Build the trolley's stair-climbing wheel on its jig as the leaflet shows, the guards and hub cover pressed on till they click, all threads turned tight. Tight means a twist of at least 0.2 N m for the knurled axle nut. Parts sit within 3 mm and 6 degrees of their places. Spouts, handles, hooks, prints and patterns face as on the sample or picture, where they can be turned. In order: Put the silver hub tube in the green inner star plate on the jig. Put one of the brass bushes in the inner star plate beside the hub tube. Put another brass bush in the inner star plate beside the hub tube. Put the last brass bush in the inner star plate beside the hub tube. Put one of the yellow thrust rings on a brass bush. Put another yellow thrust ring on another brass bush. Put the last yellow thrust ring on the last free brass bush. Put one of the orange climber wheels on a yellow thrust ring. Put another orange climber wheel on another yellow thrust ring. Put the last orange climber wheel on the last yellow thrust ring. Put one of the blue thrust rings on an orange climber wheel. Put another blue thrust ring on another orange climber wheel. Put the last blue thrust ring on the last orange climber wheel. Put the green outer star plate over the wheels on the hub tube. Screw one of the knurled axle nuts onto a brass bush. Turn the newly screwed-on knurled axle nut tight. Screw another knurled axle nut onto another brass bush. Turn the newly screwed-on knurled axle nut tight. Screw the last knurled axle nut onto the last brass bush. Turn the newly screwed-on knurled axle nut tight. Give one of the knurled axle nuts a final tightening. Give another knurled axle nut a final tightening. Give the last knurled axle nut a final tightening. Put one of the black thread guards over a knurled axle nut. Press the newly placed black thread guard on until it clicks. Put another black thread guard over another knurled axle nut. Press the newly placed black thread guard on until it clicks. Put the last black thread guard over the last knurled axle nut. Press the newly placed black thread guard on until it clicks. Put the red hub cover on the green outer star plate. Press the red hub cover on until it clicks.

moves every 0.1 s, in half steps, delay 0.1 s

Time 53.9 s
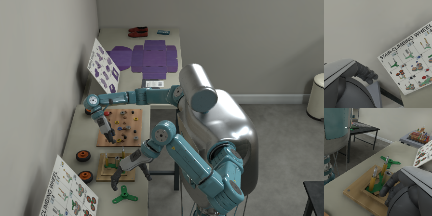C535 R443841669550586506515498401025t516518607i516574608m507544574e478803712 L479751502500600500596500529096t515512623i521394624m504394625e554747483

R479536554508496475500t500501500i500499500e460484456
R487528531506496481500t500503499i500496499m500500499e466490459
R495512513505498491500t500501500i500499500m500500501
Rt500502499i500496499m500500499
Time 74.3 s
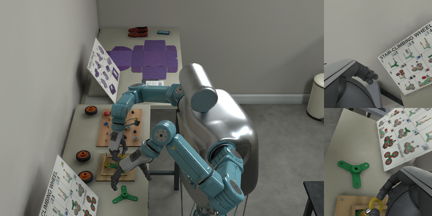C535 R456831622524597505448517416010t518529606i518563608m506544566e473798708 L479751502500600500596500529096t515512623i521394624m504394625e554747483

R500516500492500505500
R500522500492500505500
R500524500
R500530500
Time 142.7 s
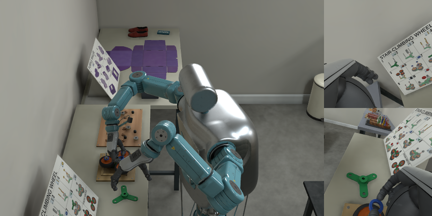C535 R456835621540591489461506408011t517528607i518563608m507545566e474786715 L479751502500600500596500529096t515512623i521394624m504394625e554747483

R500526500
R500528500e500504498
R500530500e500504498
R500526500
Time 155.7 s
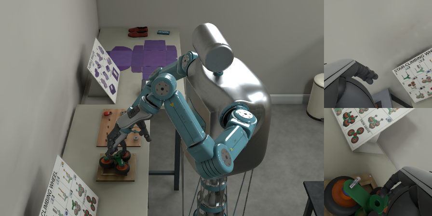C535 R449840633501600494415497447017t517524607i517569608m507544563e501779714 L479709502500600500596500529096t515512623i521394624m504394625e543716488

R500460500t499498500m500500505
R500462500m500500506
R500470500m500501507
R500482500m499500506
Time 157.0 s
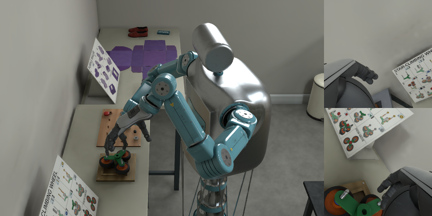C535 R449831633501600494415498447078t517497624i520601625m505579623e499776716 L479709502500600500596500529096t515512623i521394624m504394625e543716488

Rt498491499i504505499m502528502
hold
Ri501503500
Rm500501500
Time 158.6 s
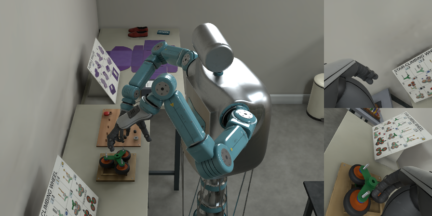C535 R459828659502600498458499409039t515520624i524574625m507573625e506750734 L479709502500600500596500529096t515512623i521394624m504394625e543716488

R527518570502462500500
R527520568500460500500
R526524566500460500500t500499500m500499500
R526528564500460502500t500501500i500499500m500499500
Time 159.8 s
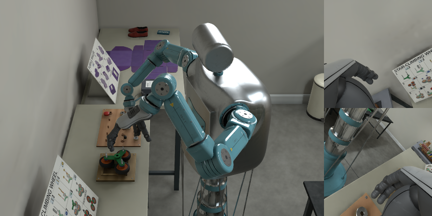C535 R469842685500600500526500403034t515522624i524571625m507571625e508751735 L479709502500600500596500529096t515512623i521394624m504394625e543716488

hold
R500514500
R500532500500500502500
R500542500
R500538500
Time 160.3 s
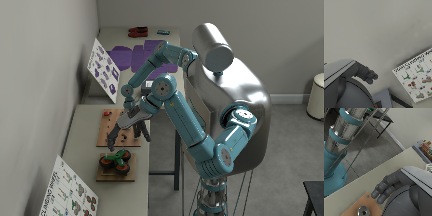C535 R469847685500600500525500403034t515522624i524571625m507571625e508755734 L479709502500600500596500529096t515512623i521394624m504394625e543716488

R500530500
R500522500
R500512500
hold
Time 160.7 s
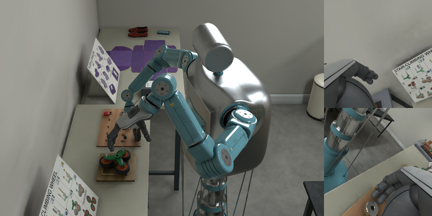C535 R469852685500600500525500403034t515522624i524571625m507571625e507759732 L479709502500600500596500529096t515512623i521394624m504394625e543716488

R500502500
hold
hold
Rt500504500i500496500m500496500
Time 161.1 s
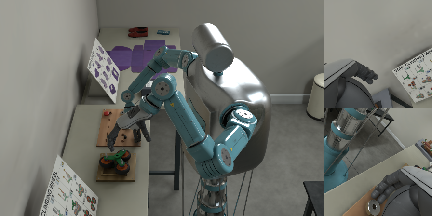C535 R469853685500600500525500403034t515522624i524571625m507571625e507759732 L479709502500600500596500529096t515512623i521394624m504394625e543716488

hold
Ri500496500m500496500
Rt500503500i500496500m500496500
Rt500503500i500496500m500496500
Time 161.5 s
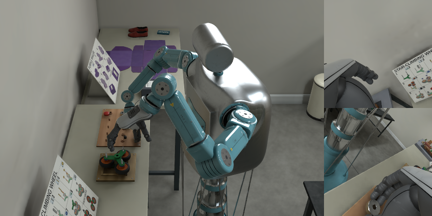C535 R469853685500600500525500403025t515526624i524567625m507566625e507759732 L479709502500600500596500529096t515512623i521394624m504394625e543716488

Rt500503500i500496500m500496500
Rt500499500i500495500m500496500
Rt500505499i499498499m500499499
Rt501513497i499496498m500496498
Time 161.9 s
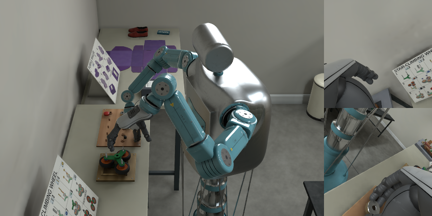C535 R469853685500600500525500403022t515526624i524563626m507563625e507759732 L479709502500600500596500529096t515512623i521394624m504394625e543716488

Rt502521494i499493497m499494497
R500488500t502519494m499493497
R500474498i499490498m499491497
R495456492498496500500t501516495i498490497
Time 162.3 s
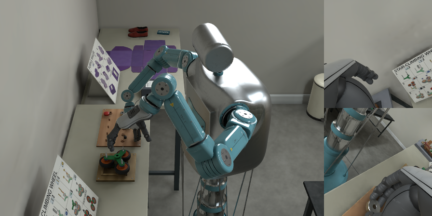C535 R469850685500600500525500403018t516530623i524564625m506564625e507757733 L479709502500600500596500529096t515512623i521394624m504394625e543716488

R488440483498490500500e488470505
R476434462500486500500
R462436441500484500500
R455444426500484498500
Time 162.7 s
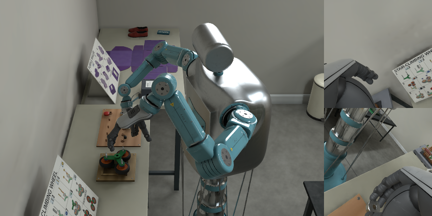C535 R464837677499600500534500406018t516530624i524564625m506563625e504754732 L479709502500600500596500529096t515512623i521394624m504394625e543716488

R450452418500486498500
R448460415500486500500
R446466413500486500500
R445472411500484500500
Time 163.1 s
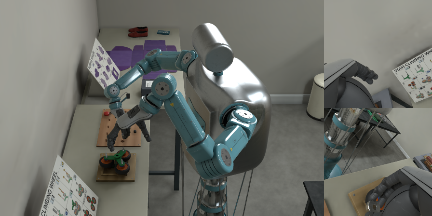C535 R453828659500600500544500410018t516530624i524564625m506563625e493760721 L479709502500600500596500529096t515512623i521394624m504394625e543716488

R445478409500484502500
R446484413500486502500
R448488417500486500500t499517495
R455498428500486500500
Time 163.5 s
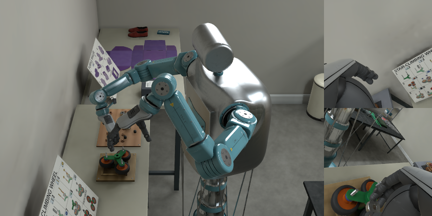C535 R442824641500600500554500416018t516530624i524564625m506563625e480765702 L479709502500600500596500529096t515512623i521394624m504394625e543716488

R464506443500486502500
R481508466500490502500
R493504487
hold
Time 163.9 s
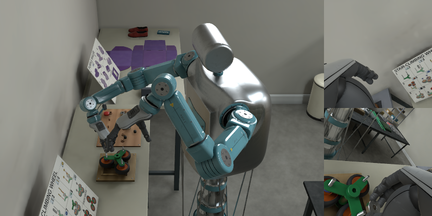C535 R437826633500600500560500420019t514529624i524563625m506563625e475765690 L479709502500600500596500529096t515512623i521394624m504394625e543716488

hold
hold
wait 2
R502500502
hold
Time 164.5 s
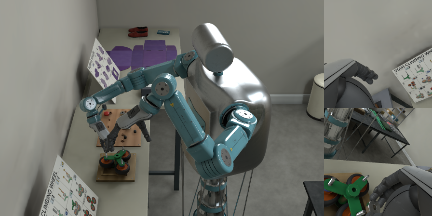C535 R437826633500600500560500420019t514529624i524563625m506563625e475765690 L479709502500600500596500529096t515512623i521394624m504394625e543716488

hold
R500498500500498500500
hold
R500504498
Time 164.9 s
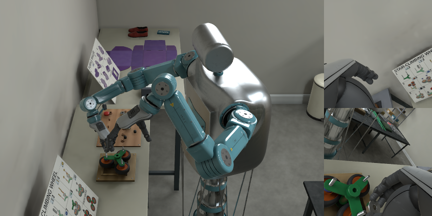C535 R437825633500600500561500420019t514529624i524563625m506563625e475765690 L479709502500600500596500529096t515512623i521394624m504394625e543716488

R500514500496502498500
R500524500
R500524500
R500524500498500500500
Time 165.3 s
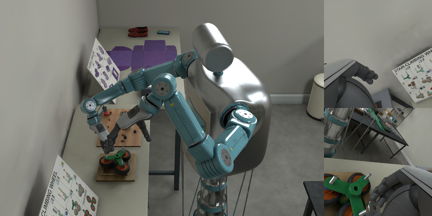C535 R437829633500600498560498420019t514529624i524563625m506563625e476767689 L479709502500600500596500529096t515512623i521394624m504394625e543716488

R500524500e499502492
R500526500e499502492
R500524500
R502522500
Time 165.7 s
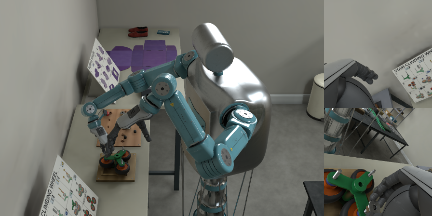C535 R437835633500600497560497420019t514529624i524563625m506563625e476768687 L479709502500600500596500529096t515512623i521394624m504394625e543716488

R500512500t502517495
hold
hold
hold
R500498498500518500500
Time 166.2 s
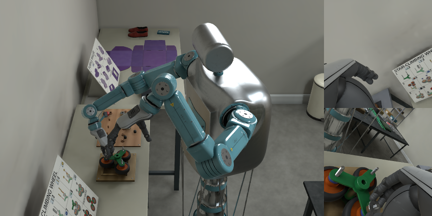C535 R437836633500600497560498420018t515529624i524563625m506563625e476769687 L479709502500600500596500529096t515512623i521394624m504394625e543716488

R500498498500542500500
R500498498500572500500
R500498500500596500500
R500498500500598500500
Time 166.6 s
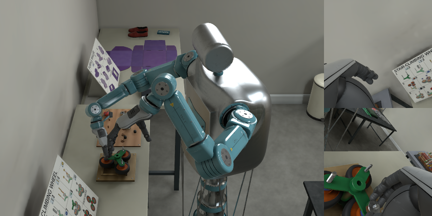C535 R437836633499600498525499403018t515529624i524563625m506563625e483770700 L479709502500600500596500529096t515512623i521394624m504394625e543716488

R500500500498590500500
R502500498498584500500e532502543
R502498498498582500500e540530524
R502500498498582500500e547552506
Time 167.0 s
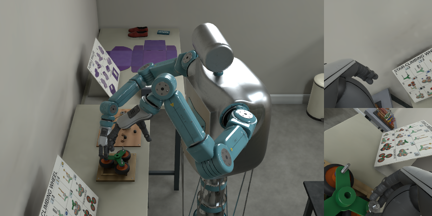C535 R437836633498600499461498408018t515529624i524563625m505563625e491772710 L479709502500600500596500529096t515512623i521394624m504394625e543716488

R500500498498590500500
R500498498500600500500
R498498498500608500500
R498498498500612500500
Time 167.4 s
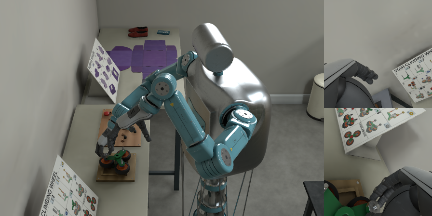C535 R437836632498600500412498452018t514529624i524563625m505563625e499785704 L479709502500600500596500529096t515512623i521394624m504394625e543716488

R498498498500614500500
R498498500500616500500
R500498500502616500500
R500498500502614500500e488514373
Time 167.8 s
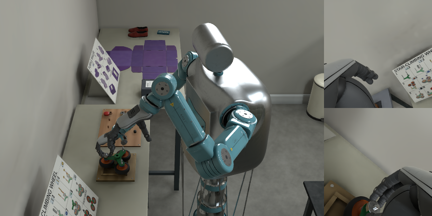C535 R437836633498600500405498532019t514529624i524563625m505563625e503797682 L479709502500600500596500529096t515512623i521394624m504394625e543716488

R502498498504588500500
R502498498504544500500
R502498500502514498500
R502498500
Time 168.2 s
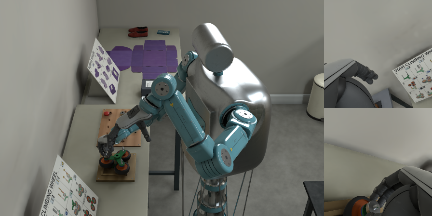C535 R437836632499600502433497574018t514529624i524563625m505563625e501797669 L479709502500600500596500529096t515512623i521394624m504394625e543716488

hold
hold
R502498500498498498500t501509498i499496499m500495498
R500498500496492498500t500499500i500499500m500499500
R500500502496460498500i500501500m500501500
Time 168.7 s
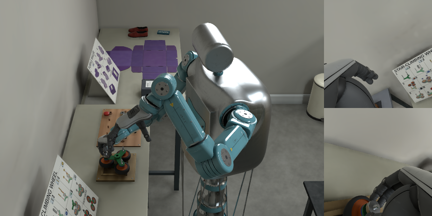C535 R437836632500600501432499574019t514529624i524563625m505563625e501797670 L479709502500600500596500529096t515512623i521394624m504394625e543716488

R500500500498424500500t500498500i500501500m500502500
R502500500500400500500t500498500i500502500m500503500e504486608
R502500500500390498500i500503500
R502502502500388498500t500498500m500502500
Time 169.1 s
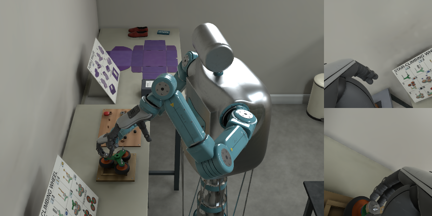C535 R437836632500600500406499535024t515526624i524565625m505566625e502796684 L479709502500600500596500529096t515512623i521394624m504394625e543716488

R500500500498388500500t500499500i500501500m500502500
R500500500498388498500i500501500
R500500500498390498500i500501500m501501500
R500500502498400498500e453430539
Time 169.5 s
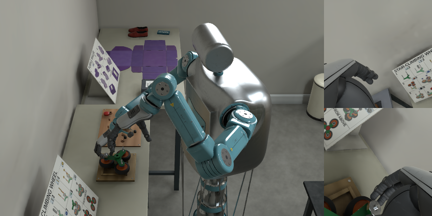C535 R437836632500600501411500454027t515525624i524567625m505568626e499785704 L479709502500600500596500529096t515512623i521394624m504394625e543716488

R496500502498410498500i500501500
R494500505500414500500
R496498502500414500500
R498498500498414498500
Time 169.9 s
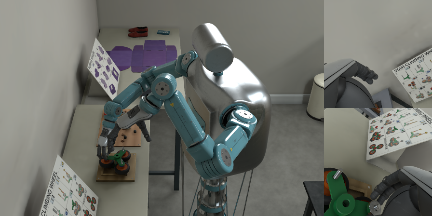C535 R437836633500600501468501405028t515525624i524568625m506568626e488773707 L479709502500600500596500529096t515512623i521394624m504394625e543716488

R498498498498406498500
R500500498500394500500
R500500498500388500500
R500500498500386500500
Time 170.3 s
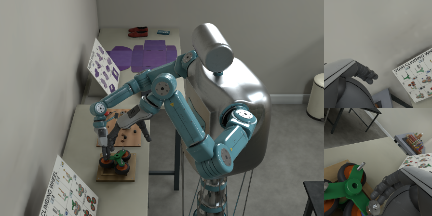C535 R437836633500600500539500408028t515525624i524568625m506568626e479771690 L479709502500600500596500529096t515512623i521394624m504394625e543716488

R502498498500386500500
R502500500502390500500
R500498500502424500500
hold
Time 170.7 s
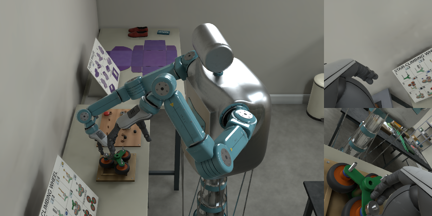C535 R437836632500600499593499462028t515525624i524568625m506568626e472765663 L479709502500600500596500529096t515512623i521394624m504394625e543716488

hold
hold
hold
hold
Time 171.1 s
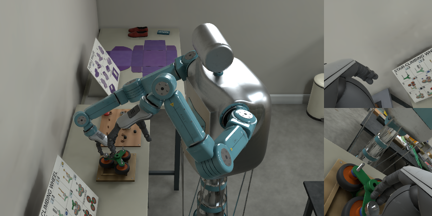C535 R437836632500600499595500468028t515525624i524568625m506568626e472764662 L479709502500600500596500529096t515512623i521394624m504394625e543716488

Rt501504500i500497500m500495500
Rt501505500i500496500
R498500502502498500500i500496500m500494500
R500500500502504500500t500499500i500496500m500494500
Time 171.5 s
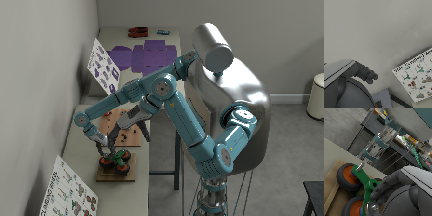C535 R437836632500600500595500468023t515527624i524565625m506564626e472764661 L479709502500600500596500529096t515512623i521394624m504394625e543716488

R500502500500540502500i500496500m500499499e500510566
R500502502500578502500t501508498i499498499m500497498
R500502504498602500500t502516496i499495498m500494497
R500500502498612500500t502521494i498493497m499490496
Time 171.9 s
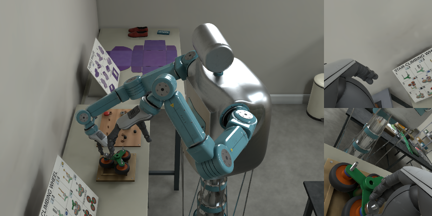C535 R437836632499600501577501436021t515527624i524563625m507563625e475768681 L479709502500600500596500529096t515512623i521394624m504394625e543716488

R500500500498614500500i499492498
R500500500498612500500m499489496
R500500500498606500500e545498588
R500500500498598500500e540500566
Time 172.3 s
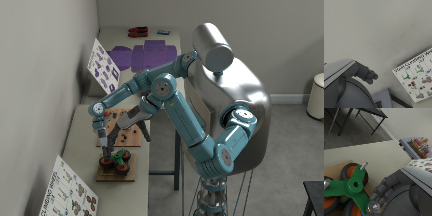C535 R437836633500600501506501400018t514529624i524563625m506563625e485771703 L479709502500600500596500529096t515512623i521394624m504394625e543716488

R502500500498594500500e550528541
R502500500498594502500e556550521
R502500500500596502500
R502500498500600502500
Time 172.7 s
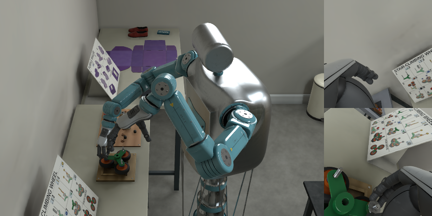C535 R437836633500600501441501419018t514529624i524562625m506563625e495779708 L479709502500600500596500529096t515512623i521394624m504394625e543716488

R500500498500606502500
R500498498500610502500
R500498498500614502500
R498500500500614502500
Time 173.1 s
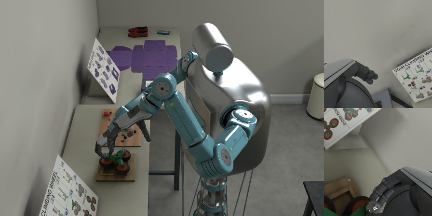C535 R437836633500600500401501483018t514529624i524562625m506563626e502792696 L479709502500600500596500529096t515512623i521394624m504394625e543716488

R498500500500614502500
R500498500502614500500
R500498498502604500500
R502498498502564500500e490496433
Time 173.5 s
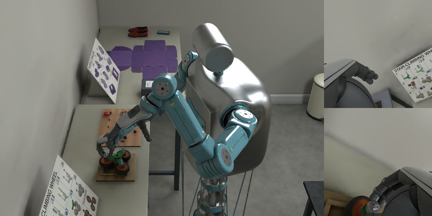C535 R437836633500600499420501561018t514529624i524562625m506563625e503798672 L479709502500600500596500529096t515512623i521394624m504394625e543716488

hold
hold
hold
hold
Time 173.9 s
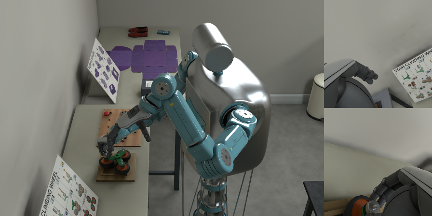C535 R437836633500600500433500574018t514529624i524562625m506563626e502797669 L479709502500600500596500529096t515512623i521394624m504394625e543716488

Rt503511497i499496498m500493496
Rt501505499i499498500m500496499
R500498500t499500500i500499500m500499500
R500498500500498500500t499499500i500501500m500501500
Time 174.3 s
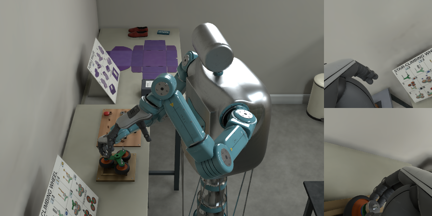C535 R437836633500600500433500574020t515529624i524564625m506563626e502797669 L479709502500600500596500529096t515512623i521394624m504394625e543716488

R500500500500490500500t500499500m500501500
R500500500500452500500t500498500i500502500m500502500
R500500500500412500500t500497500i500503500m500503500
R500500502500392500500m500503499
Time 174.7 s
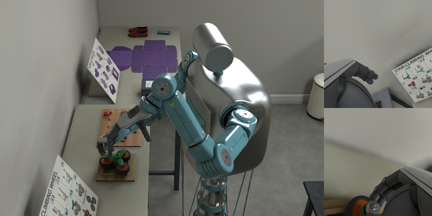C535 R437836632500600500417500556024t514526624i524565625m506566626e503797679 L479709502500600500596500529096t515512623i521394624m504394625e543716488

R500500500500388500500e495466617
R500500500500388498500t501500500i500501500m500502500
R502500500500388498500m500501500
R502500500498390498500
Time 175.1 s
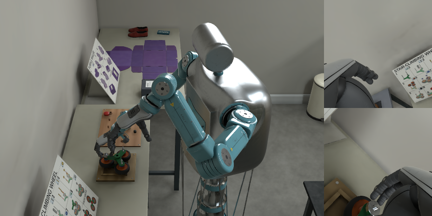C535 R437836632500600501403500478028t514525624i524568625m506569625e501788701 L479709502500600500596500529096t515512623i521394624m504394625e543716488

R500500502498392498500i500501500
R498500502498400498500e453432533
R496498502498410498500
R494498503498414498500
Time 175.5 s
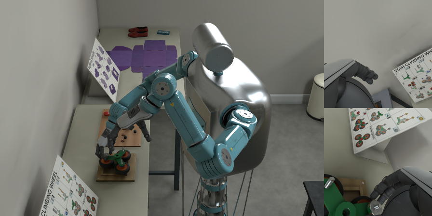C535 R438837632500600501445501417029t515525624i524568625m506569625e492775708 L479709502500600500596500529096t515512623i521394624m504394625e543716488

R496498500498412500500
R498498500498406500500
R500500498500398500500
R500498498500392500500
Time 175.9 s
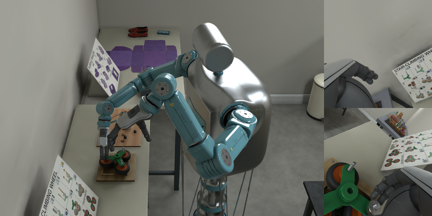C535 R437837633500600501508501400029t515525624i524569625m506569625e484773698 L479709502500600500596500529096t515512623i521394624m504394625e543716488

R500498498500388498500
R500498498500388498500
R500500498502394500500
R500500500502400502500
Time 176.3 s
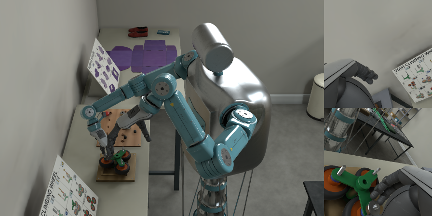C535 R437836632500600499578499437029t515525624i524569625m506569625e474768673 L479709502500600500596500529096t515512623i521394624m504394625e543716488

R500498502502426502500
R498498502502464500500
R498500502
hold
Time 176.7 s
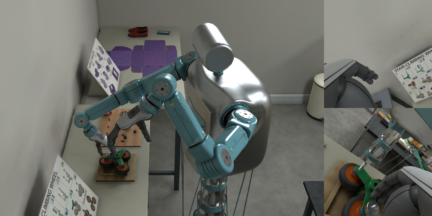C535 R437836632500600499597499475029t515525624i524569625m506569625e472763657 L479709502500600500596500529096t515512623i521394624m504394625e543716488

R500502500502500502500
hold
R500500500
hold
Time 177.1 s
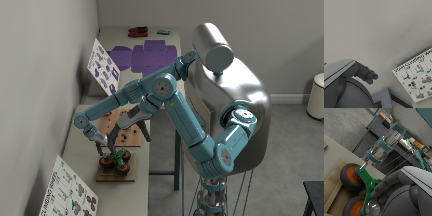C535 R437836632500600500597500475029t515525624i524569625m506569625e472763658 L479709502500600500596500529096t515512623i521394624m504394625e543716488

hold
Rt500505500i499495500m500495500
hold
Ri500495500m500495500
Rt500499500i500495500m500495500
